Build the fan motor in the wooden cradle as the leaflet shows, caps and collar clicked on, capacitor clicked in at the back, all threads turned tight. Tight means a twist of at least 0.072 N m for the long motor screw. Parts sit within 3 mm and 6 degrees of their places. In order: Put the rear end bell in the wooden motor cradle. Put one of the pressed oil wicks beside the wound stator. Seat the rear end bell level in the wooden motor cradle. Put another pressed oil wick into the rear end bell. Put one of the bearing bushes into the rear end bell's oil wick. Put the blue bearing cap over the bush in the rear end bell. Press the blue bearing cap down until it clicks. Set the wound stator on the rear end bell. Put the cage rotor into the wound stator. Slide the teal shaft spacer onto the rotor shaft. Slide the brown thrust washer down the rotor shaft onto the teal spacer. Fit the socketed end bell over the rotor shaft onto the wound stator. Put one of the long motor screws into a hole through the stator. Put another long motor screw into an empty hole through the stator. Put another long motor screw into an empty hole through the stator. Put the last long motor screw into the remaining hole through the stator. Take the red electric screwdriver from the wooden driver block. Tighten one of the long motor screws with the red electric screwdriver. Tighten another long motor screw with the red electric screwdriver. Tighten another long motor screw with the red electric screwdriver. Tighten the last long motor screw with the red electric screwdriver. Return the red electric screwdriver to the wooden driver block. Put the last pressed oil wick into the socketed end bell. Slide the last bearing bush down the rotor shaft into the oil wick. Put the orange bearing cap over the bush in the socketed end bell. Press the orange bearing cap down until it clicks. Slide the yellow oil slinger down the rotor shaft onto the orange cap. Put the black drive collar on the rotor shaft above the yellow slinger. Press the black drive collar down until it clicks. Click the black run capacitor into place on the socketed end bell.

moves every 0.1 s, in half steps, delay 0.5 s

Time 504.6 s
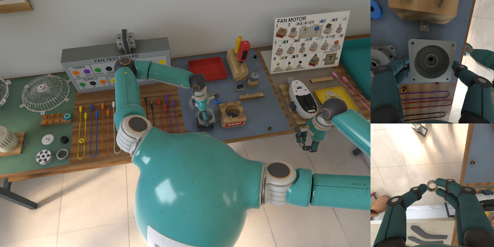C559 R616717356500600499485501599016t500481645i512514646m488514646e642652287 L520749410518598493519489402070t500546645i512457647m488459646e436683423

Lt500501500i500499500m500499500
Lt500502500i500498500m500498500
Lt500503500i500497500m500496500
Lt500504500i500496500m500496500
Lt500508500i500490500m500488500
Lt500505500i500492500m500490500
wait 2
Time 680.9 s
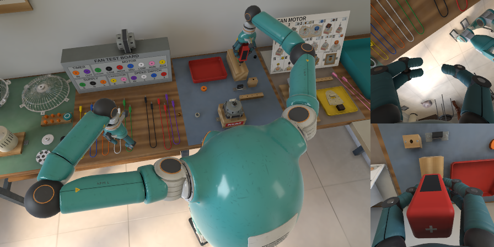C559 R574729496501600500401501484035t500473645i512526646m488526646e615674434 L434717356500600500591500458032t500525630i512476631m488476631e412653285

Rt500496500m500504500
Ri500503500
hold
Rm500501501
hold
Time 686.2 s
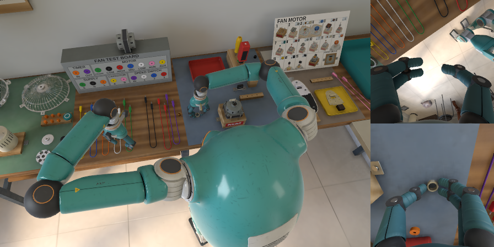C559 R514763423497600500401497484021t500481645i512519646m488518646e588696434 L433717356500600500591500458032t500525630i512476631m488476631e412652285

Rt500506498i500500499m500499499
Ri500498499m500497499
hold
Ri500497499
hold
hold
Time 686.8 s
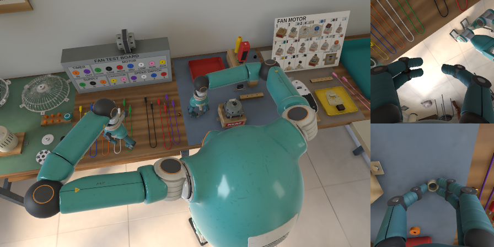C559 R514763423497600500401497484016t500483645i512516646m488515647e588696434 L433717356500600500591500458032t500525630i512476631m488476631e412652285

R502484499
R503462498
R507430500e508456509
R516406499e516442511
R532396499
R547400497499500498500
R562408497
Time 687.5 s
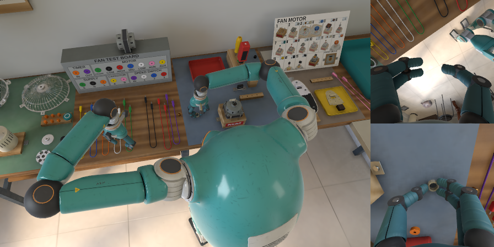C559 R514762423497600500401497484015t500484645i512517646m488516647e588695434 L433717356500600500591500458032t500525630i512476631m488476631e412652285

R572418495
R584430495
R591438495
R597444494
R595452493
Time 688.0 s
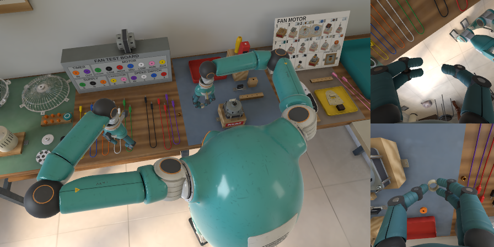C559 R520738423497600500401497485015t500484645i512517646m488516647e595681436 L433717356500600500591500458032t500525630i512476631m488476631e412652285

R583486493e584474464
R565522495
R537546498
R512552500
R500544500499500498500
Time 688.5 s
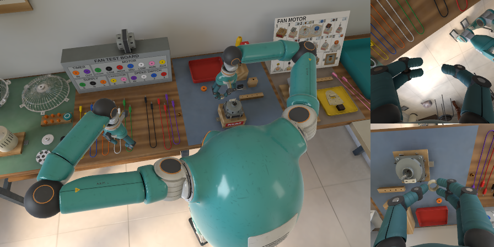C559 R543719421497600500401497485015t500484645i512517646m488515647e617670432 L433717356500600500591500458032t500525630i512476631m488476631e412652285

R497528499
R498514501
hold
hold
hold
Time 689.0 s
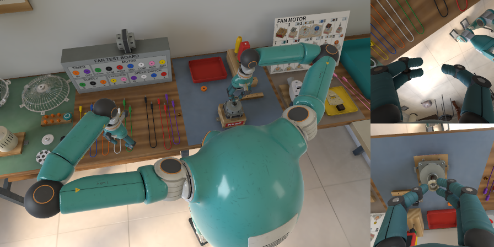C559 R557724420498600500401498484015t500484645i512517646m488515647e633669426 L434717356500600500591500458032t500525630i512476631m488476631e412652285

R500502500
R502506499
R502512499
R502514499
R499512498
R499508498t500502500i500498500
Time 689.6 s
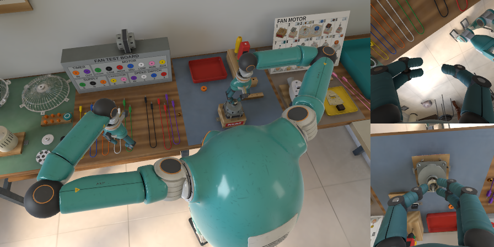C559 R557728420498600500401498484015t500484645i512517646m488515647e632671427 L433717356500600500591500458032t500525630i512476631m488476631e412652285

R500504500t500501500i500499500m500499500
Rt500499500i500501500m500501500
Rt500499500i500502500m500502500
hold
hold
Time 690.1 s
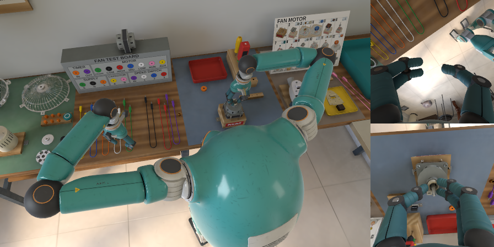C559 R557731420498600500401498484015t500484645i512517646m488515647e632673427 L433717356500600500591500458032t500525630i512476631m488476631e412652285

hold
Ri500499500
Rt500499500m500502500
Rt500498500i500500501
Ri500501500
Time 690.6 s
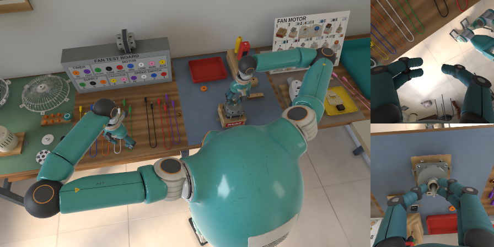C559 R557732420498600500401498484018t500482645i512518646m488517647e632673427 L433717356500600500591500458032t500525630i512476631m488476631e412652285

R500498500i500501500
R500486500
R500468500
R498444501
R491428501500504500500
R463442502500524500500
R436472502499546498500
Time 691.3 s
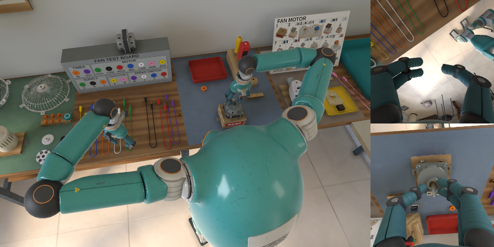C559 R557731420498600500401498484021t500480645i512519646m488519647e632673427 L433717356500600500591500458032t500525630i512476631m488476631e412652285

R418510504499560498500e413506535
R413538504500566500500
R416550505500566500500
R416554505500568500500
R416554505500568500500
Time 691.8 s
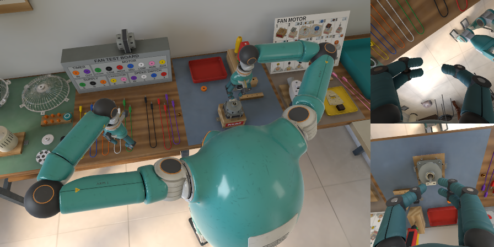C559 R556719420498600500401498488022t500480645i512519646m488519647e629667428 L434717356500600500591500458032t500525630i512476631m488476631e412652285

R413554504500568500500
R413554504500566500500
R416554505500566500500t500499500
R418554504500568500500
R416552505501566502500
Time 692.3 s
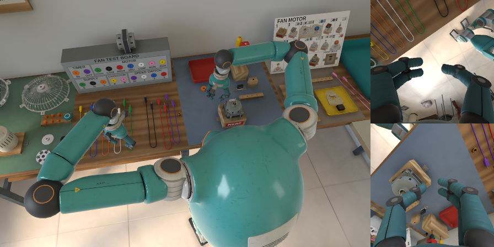C559 R531727421499600500413499549022t500480645i512519646m488519647e605673435 L434717356500600500591500458032t500525630i512476631m488476631e412653285

R416554505501566502500e422528480
R420552505501562502500
R438538503501542502500
R459526502499520503500
R479512501
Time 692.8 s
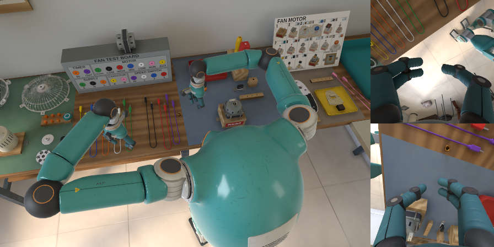C559 R509741423501600500458500591022t500479645i512519646m488519647e582682435 L433717356500600500591500458032t500525630i512476631m488476631e412653285

hold
hold
R500500500
R500504500
R500516500502500499500
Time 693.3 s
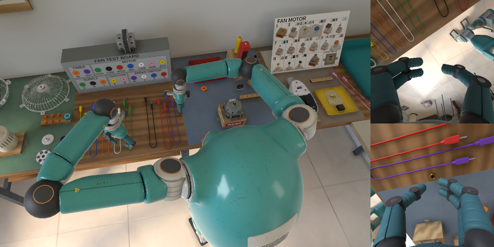C559 R491753424500600500501500600023t500479645i512519646m488519647e564689430 L433717356500600500591500458032t500525630i512476631m488476631e412653285

R500532500503500498500t500502500i500498500m500498500
R500540500t500503499i500498499m500497499
R500538500503500501500t500503500i500497500m500497500
R500528500m500498500
R500518500t500503499i500498499m500497499
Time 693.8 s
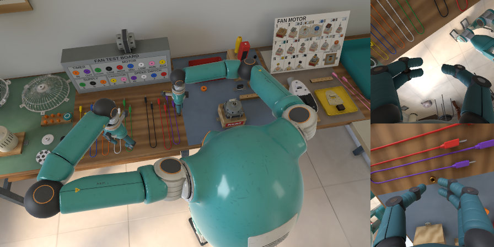C559 R490754424499600500501500600023t500479645i512519646m488519647e564689429 L433717356500600500591500458032t500525630i512476631m488476631e412653285

R500510500t500501500i500499500m500499500
Rt500504499i500498499m500497499
Rt500500501i500501500m500499500
Rt500502500i500498500m500498500
Rt500503501i500497501m500497501
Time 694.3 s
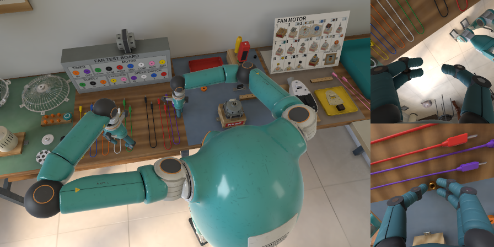C559 R490763424500600502501498600017t500482645i512516646m488516647e563694428 L433717356500600500591500458032t500525630i512476631m488476631e412653285

Ri500497501m500496501
Rt500504500i500496500m500496500
Rt500505500i500495500m500494500
Rt500501500i500495500m500499500
Rt500503499i500498499m500497499
Rt500505497i500498498m500496497
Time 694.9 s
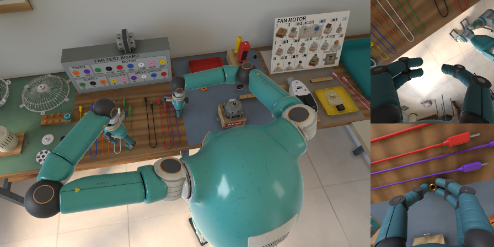C559 R490764424500600502501498600010t500486645i512514646m488513647e563695428 L433717356500600500591500458032t500525630i512476631m488476631e412653285

Rm500496498
Rt500506498i500496499m500495499
hold
hold
hold
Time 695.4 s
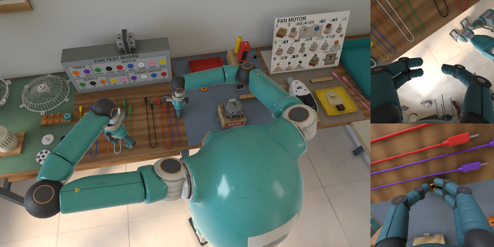C559 R490763424500600502501498600006t500487646i512511647m488510647e563695428 L433717356500600500591500458032t500525630i512476631m488476631e412653285

Rt500504499i500497499m500497499
Rt500501499i500499499m500499499
Rt500499500i500501500m500501500
Rt500498500i500502500m500502500
Rt500498500i500503500m500503500
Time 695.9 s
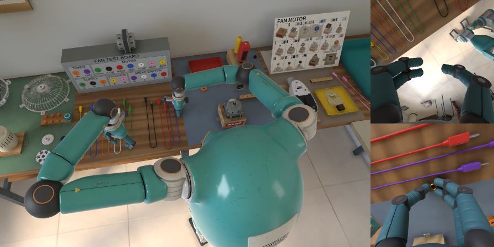C559 R490764424500600502501498600005t500488646i512511647m488510647e563695428 L433717356500600500591500458032t500525630i512476631m488476631e412653285

Rm500502500
hold
Rt500499500i500499500
Rt500499500i500499500
R500502500
R500504500t500505500i500496500m500494499
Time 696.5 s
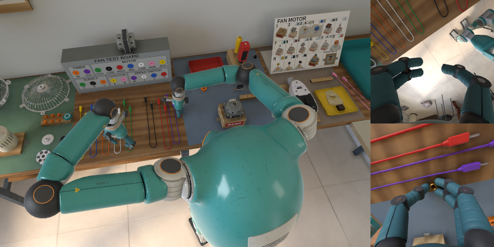C559 R490763424500600502501498600008t500487646i512513647m488512647e563695428 L433717356500600500591500458032t500525630i512476631m488476631e412653285

Ri500495500m500493499
Rt500505500i500494500
Rt500502499i500498499m500498499
Rt500505497i500497498m500496498
Ri500497498
Rt500506498
Ri500496499
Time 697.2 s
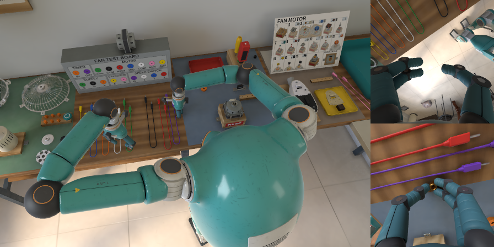C559 R490763424500600502501498600006t500487646i512512647m488510647e563695428 L434717356500600500591500458032t500525630i512476631m488476631e412653285

hold
hold
R506490501
R514472500
R537450498e536468520
R563438496e559460527
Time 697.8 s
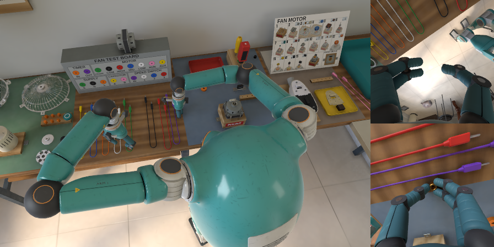C559 R490764424500600502501498600005t500488645i512511647m488509647e563695428 L434717356500600500591500458032t500525630i512476631m488476631e412653285

R580434495e573460527
R584436495499500498500
R584438495
R584436495
R587436496
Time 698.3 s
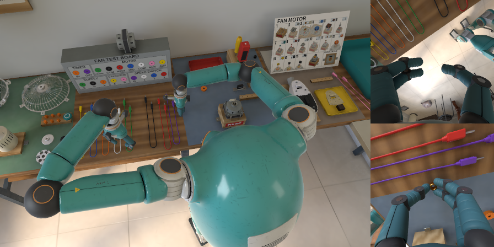C559 R493758424500600503501497600005t500488646i512511647m488509647e567691430 L433717356500600500591500458032t500525630i512476631m488476631e412653285

R587436496
R584438495
R584436495
R584436495
R586438494e585452478
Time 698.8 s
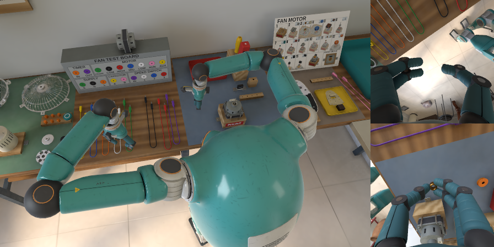C559 R515741422500600503501497600005t500488646i512511647m488509647e588681436 L433717356500600500591500458032t500525630i512476631m488476631e412652285

R587444493
R584456495
R560484498
R532510499
R512516500
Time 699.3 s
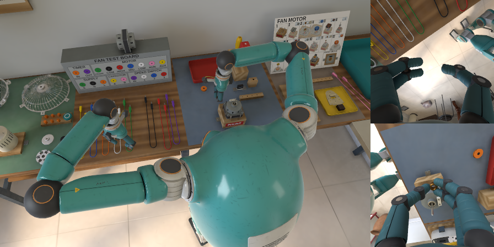C559 R536725421500600503501497600005t500488646i512511647m488510647e611671434 L433717356500600500591500458032t500525630i512476631m488476631e412652285

hold
hold
hold
R499510498
R499520498503500501500
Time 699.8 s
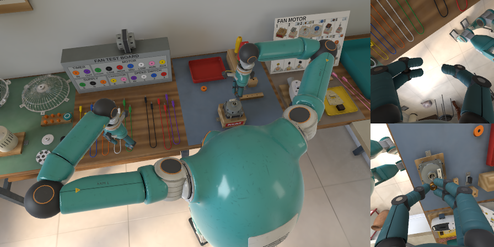C559 R556715419500600502501498600005t500488646i512511647m488510647e629664427 L434717356500600500591500458032t500525630i512476631m488476631e412652285

R499528498504500502500
R500534500
R500538500
R499538498
R499536498
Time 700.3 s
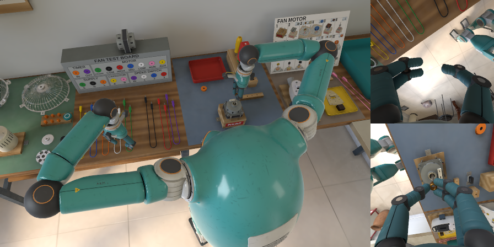C559 R556718419500600502501498600005t500488646i512511647m488510647e630665427 L433717356500600500591500458032t500525630i512476631m488476631e412652285

R500534500
R500524500
R500516500t500504499i500497499m500497499
R500508500t500501500i500499500m500499500
Rt500499500i500501500m500501500
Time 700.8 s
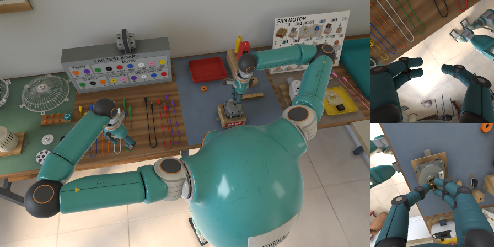C559 R556727419499600504501496600005t500488646i512511647m488510647e630669427 L433717356500600500591500458032t500525630i512476631m488476631e412652285

Rt500498500i500502500m500503500
Rt500497499i500504500m500504500
R500502500t500496499i500505500m500505500
Ri500505500
Rt500499500i500505500m500505500
